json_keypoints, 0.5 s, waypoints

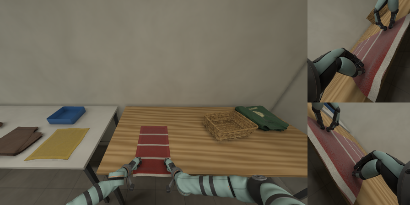R 465 -83 18, 40 14 -91, 85 31 42, 5, tips 12 30 105, 18 48 105, 3 47 105. L 473 95 17, 36 -21 -91, -79 45 -42, 4, tips 12 -31 104, 18 -48 106, 3 -48 105. Base. Head 0 30. Camera 93 0 732, 86 0 -52, 0 -100 0
{"right": {"points": [417.6, -100.5, 126.8, 454.9, -87.2, 12.9, 475.8, -79.6, 23.3], "thumb": [12.3, 30.4, 104.7], "index": [17.7, 47.6, 105.2], "middle": [3.4, 47.4, 105.2]}, "left": {"points": [429.0, 120.2, 126.2, 463.3, 100.7, 12.3, 482.1, 89.9, 22.3], "thumb": [12.5, -31.2, 104.2], "index": [17.7, -47.6, 105.7], "middle": [3.5, -47.8, 105.1]}, "base": [0.0, 0.0, 0.000], "head": [-0.001, 0.523]}

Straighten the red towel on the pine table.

{"right": {"points": [403.7, -100.1, 125.2, 438.3, -87.6, 9.9, 464.1, -78.3, 22.6], "thumb": [12.4, 23.8, 106.1], "index": [17.6, 47.2, 104.3], "middle": [3.4, 47.6, 105.3]}, "left": {"points": [416.8, 120.0, 125.0, 447.3, 102.5, 9.2, 473.1, 87.7, 22.8], "thumb": [13.1, -23.2, 106.0], "middle": [3.5, -47.2, 105.5]}, "base": [-0.2, 0.0, 0.000], "head": [-0.001, 0.525]}
